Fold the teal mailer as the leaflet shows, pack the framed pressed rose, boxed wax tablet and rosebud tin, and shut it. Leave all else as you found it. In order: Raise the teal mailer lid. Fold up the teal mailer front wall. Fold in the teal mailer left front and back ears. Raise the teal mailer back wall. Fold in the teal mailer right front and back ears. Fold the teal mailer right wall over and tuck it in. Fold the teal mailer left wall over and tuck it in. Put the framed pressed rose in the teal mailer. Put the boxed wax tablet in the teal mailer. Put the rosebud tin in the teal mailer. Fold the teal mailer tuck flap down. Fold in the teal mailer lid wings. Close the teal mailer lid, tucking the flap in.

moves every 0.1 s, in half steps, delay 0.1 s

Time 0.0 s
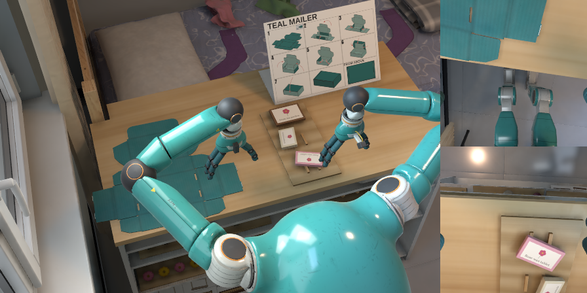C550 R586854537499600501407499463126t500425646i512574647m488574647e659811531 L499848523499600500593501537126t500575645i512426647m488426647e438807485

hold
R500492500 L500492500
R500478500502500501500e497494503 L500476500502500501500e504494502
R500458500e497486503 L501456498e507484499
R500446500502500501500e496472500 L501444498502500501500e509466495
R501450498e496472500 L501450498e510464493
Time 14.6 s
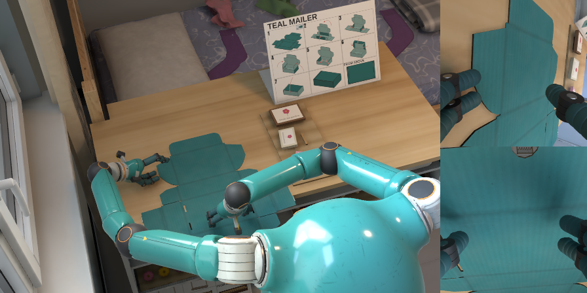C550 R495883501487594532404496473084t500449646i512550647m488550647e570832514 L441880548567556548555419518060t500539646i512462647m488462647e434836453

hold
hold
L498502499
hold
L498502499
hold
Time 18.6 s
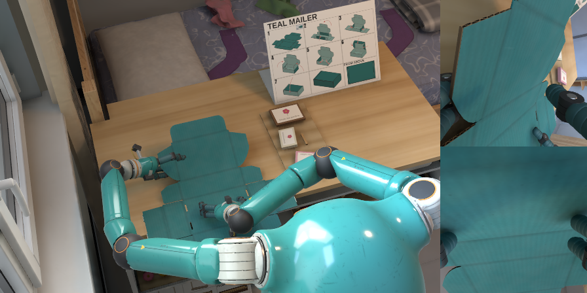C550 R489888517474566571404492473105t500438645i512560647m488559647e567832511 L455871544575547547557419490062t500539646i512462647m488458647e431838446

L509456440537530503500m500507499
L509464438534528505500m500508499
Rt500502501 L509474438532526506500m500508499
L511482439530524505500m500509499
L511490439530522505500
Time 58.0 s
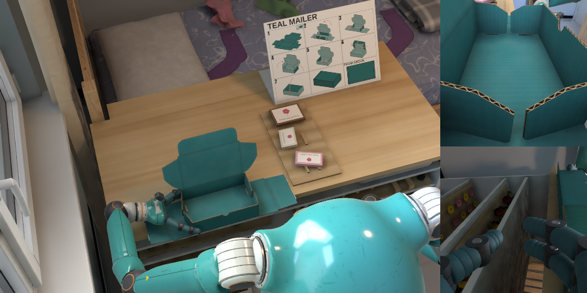C550 R551905511403525494475403498018t500482645i512517646m488517646e655878458 L468886510593530519520499402126t500578644i512426646m488429647e437854430

R493502529
R490500530
R491500529
R492496525
R497482516
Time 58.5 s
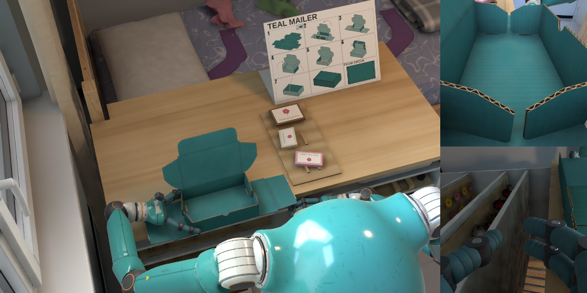C550 R549905519403525494475403498018t500482645i512517646m488517646e651879464 L468886510593530519520499402126t500578644i512426646m488429647e437854430

R500462506502500501500
R501440503510498501500
R499428502517496499500
R489422501521494500500
R479422500523492501500m500502501 Lt500473508m500525506
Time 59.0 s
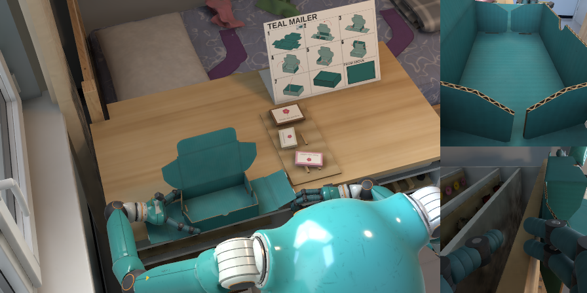C550 R548894520403525495476403492018t500482645i512517646m488516646e654877467 L467886510593530519520499402126t500578643i512426646m488429647e437854430

R467428498522484503500
R458436501518474502500
R447448508508470494500m500503501
R442460517499472485500
R440470523490486480500 L501508498
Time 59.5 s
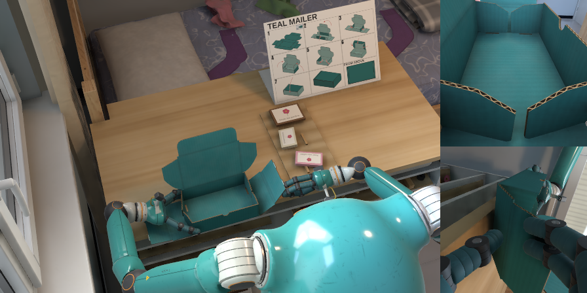C550 R539876520405527482478406472018t500482645i512517646m488517647e651873482 L467886510593530519520499402126t500579643i512427646m488430647e437854430

R441478525484498478500m500503500 Li500516505
R445486522484504478500 L501508498500502500500
R448490517488506479500
R456496507491508482500
R465500499494508486500
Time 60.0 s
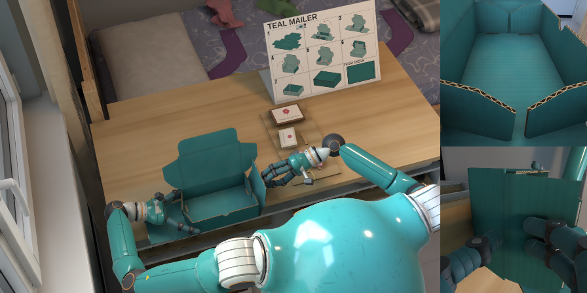C550 R525871525413541474462409482019t500482645i512517646m488518646e637866502 L467886510593530519520499402126t500579643i512428646m488430647e437854430

R474506496500504481500
R480510498503500476500m500501501
R482508496507500471500 Lm500525505
R482508496509500471500m500500501
R487506496506500481500
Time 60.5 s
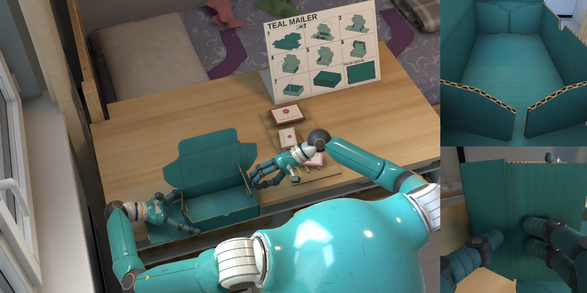C550 R518872525421557477445418484019t500482645i512517646m488519646e630860510 L467886510593530519520499402126t500579643i512428646m488430647e437854430

hold
hold
Rm500499501
R496504499501498496500 Lt500479507i500511504m500519505
R492508498503498484500 L501504498t500493503i500504502m500506502
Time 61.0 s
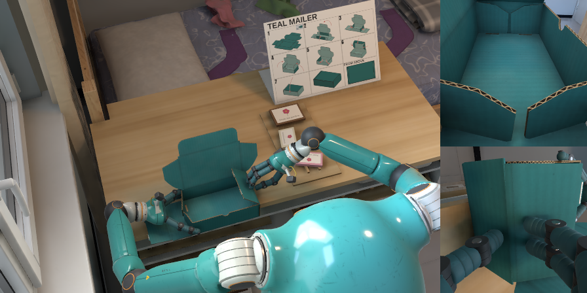C550 R517872525426564479439423482019t500482645i512517646m488519647e627858513 L467886510593530519520499402126t500579643i512428646m488430647e437854430

R489510494507500473500 L501500498t500501500i500499500m500499500
R489512494510500463500 Lt500502499i500499500m500498500
R491510495511500457500m500498500 Lt500502499i500498500m500498500
R492510498512500456500 Lt500503498i500498499m500497499
R492512498513498454500 Lt500504496i500494496m500492495
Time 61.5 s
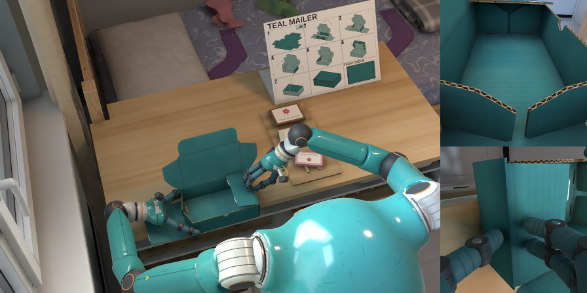C550 R515874524444581484422441477019t500482645i512517646m488519647e618850520 L467886509593531519520499402126t500583642i512423645m488426646e437854430

R494514498513498452500m500498499 Lt500502498m500491495
R497516497513500452500m500498499 Lt500499500i500495496m500494496
R499518497513500454500i500500501 L499500502i500499499m500498499
R499520497511500457500i500500501m500498500
R498524499509500465500 Lt500499501i500501501
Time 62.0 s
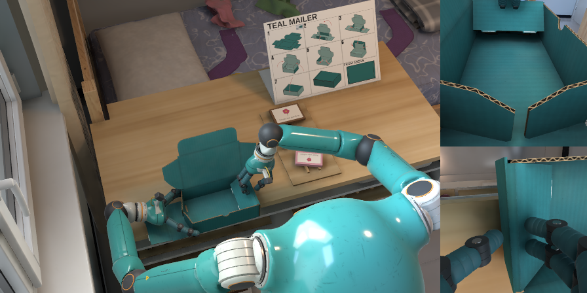C550 R514876523481598495406480472019t500482645i512518646m488518646e598836525 L467886509594530518519499402126t500584640i512417641m488418641e437854430

R498526499506500475500
R501528498i500499500 Lt500497501m500502501
R501530498 Lt500493503i500505502m500506502
R503528499 Lt500492504i500506503m500507503
R503524499i500498500 Lm500506503
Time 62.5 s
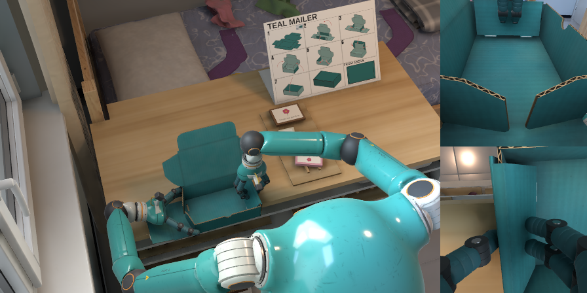C550 R513881523498600500404498472020t500481646i512518647m488517646e589834523 L467886510594530518519499402126t500582641i512418642m488420643e437854430

Lt500494503i500506503m500504502
Rm500498500 Lt500493503i500506503m500505502
Ri500498499 Lt500495503i500504502m500503502
Lt500497501i500502501m500501501
R500504500t500503499i500497499m500497500 Lt500499501i500500501m500500501
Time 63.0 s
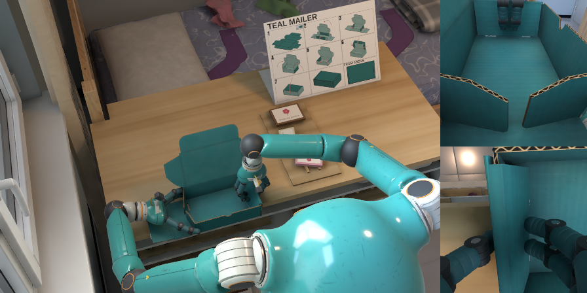C550 R514884523499600500404499472019t500481646i512517647m488517647e589835523 L467886509594530518519499402126t500579643i512422644m488425645e437854430

Rt500512495i500491497m500491497
R500502500501500498500t500521491i500484494m500485494 Lt500499500i500501500
R500498500t500525488i500481492m500482492 Lt500499500i500501500m500501500
R500496500i500482493 Lm500500499
R500492500
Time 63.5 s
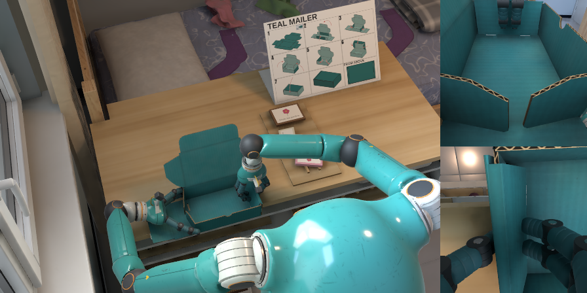C550 R514884523500600500404500472012t500484644i512513645m488513645e588835523 L467886510594530518519499402126t500580642i512421644m488424645e437854430

R499492497 Lt500499501m500499500
R498492499t500518491m500488495
R498494499
R498494499
hold
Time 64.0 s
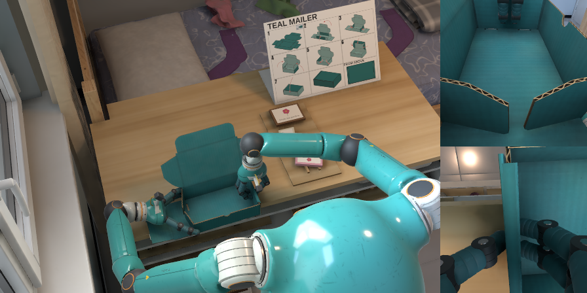C550 R514882523500600500404500472004t500489643i512510644m488509644e589834523 L467886510594530518519499402126t500582642i512420643m488423645e437854430

hold
hold
R498504499t500515493i500489496m500489496
R498508499t500512495i500492497m500492497
R499510497t500510496i500494498m500494498
R499512497t500508497i500495498m500495498
